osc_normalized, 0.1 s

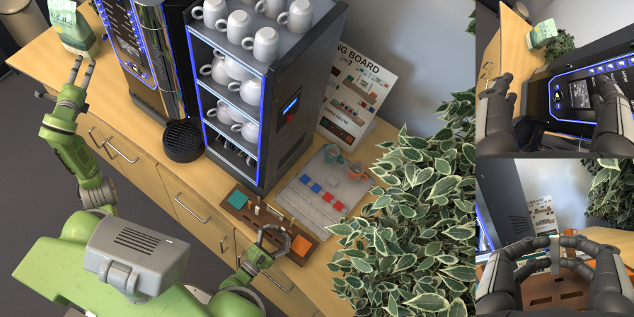R 437 -172 85, 95 -22 21, -17 -96 -21, 10, tips 18 -13 131, 18 13 131, -18 13 130, -18 -13 130. L 443 524 441, 74 50 -44, 60 -20 78, 126, tips 18 74 147, 18 -74 147, -18 -74 147, -18 74 147. Base. Camera -19 -275 1493, 39 23 -89, 47 -88 -2

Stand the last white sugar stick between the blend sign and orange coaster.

[0.002, -0.001, -0.014, -0.008, -0.002, -0.006, 1.00, 0.000, 0.000, 0.000, 0.000, 0.000, 0.000, 0.000, 0.000, 0.000, 0.000, 0.000, 0.000, 0.000, 0.000, 0.000, 0.000, 0.000, 0.000, -1.00, 0.000, 0.000, 0.000, 0.000, 0.000, 0.000, 0.000, 0.000, 0.000, 0.000, 0.000, 0.000, 0.000, 0.000, 0.000]
